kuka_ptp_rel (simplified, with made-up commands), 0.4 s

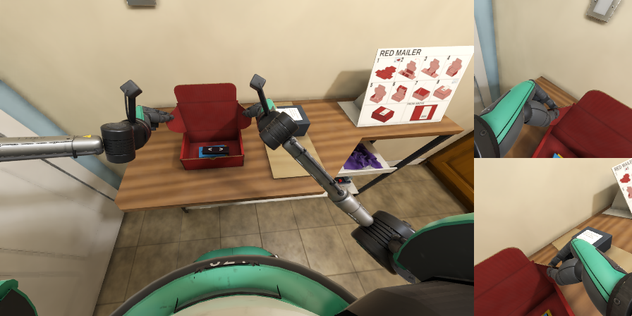R joints 22 26 -34 125 -9 -75 111, 536 -84 992, 61 55 -58, 67 -74 0, 0, tips 15 41 124, 16 53 126, 6 45 63, -10 43 56, -22 42 51. L joints 109 61 -127 128 9 -62 171, 535 167 993, 62 -54 -57, -66 -75 0, 0, tips 15 -41 124, 16 -53 126, 6 -45 62, -10 -43 56, -22 -42 51. Torso joints 282. Base. Head -6 49. Camera 113 -8 1326, 58 -6 -81, -10 -100 1

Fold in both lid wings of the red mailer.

R: PTP_REL {A1 1.73, A2 -8.58, A3 -5.87, A4 -2.96, A5 -14.33, A6 -10.93, A7 6.12}
L: PTP_REL {A1 -12.35, A2 -7.04, A3 13.78, A4 -0.38, A5 3.42, A6 -18.98, A7 1.28}
SET_torso({t1 -1.1})
